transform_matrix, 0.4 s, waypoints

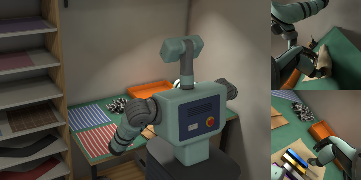R 477 -205 68, 0 0 -100, 100 9 0, 32, tips 13 17 104, 18 61 105, 3 61 105. L 376 -146 41, 17 -39 -91, -36 83 -42, 45, tips 13 -11 105, 18 -68 105, 3 -68 105. Base. Camera -899 811 1013, 78 -44 -44, -49 -87 2
right matrix: -0.088 0.996 -0.002 0.477 0.996 0.088 0.002 -0.205 0.002 -0.001 -1.000 0.068; gripper: 0.032; thumb: 0.013 0.017 0.104; index: 0.018 0.061 0.105; middle: 0.003 0.061 0.105
left matrix: -0.916 -0.364 0.169 0.376 -0.401 0.831 -0.386 -0.146 0.000 -0.421 -0.907 0.041; gripper: 0.045; thumb: 0.013 -0.011 0.105; index: 0.018 -0.068 0.105; middle: 0.003 -0.068 0.105
base: 0.000 0.000 0.000

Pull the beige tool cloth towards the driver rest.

right matrix: -0.088 0.996 -0.001 0.477 0.996 0.088 0.002 -0.205 0.002 -0.001 -1.000 0.068; index: 0.018 0.062 0.105; middle: 0.003 0.062 0.105
left matrix: -0.916 -0.364 0.170 0.376 -0.401 0.831 -0.386 -0.145 -0.001 -0.421 -0.907 0.041; gripper: 0.037; thumb: 0.013 -0.016 0.105; index: 0.018 -0.064 0.105; middle: 0.003 -0.064 0.105
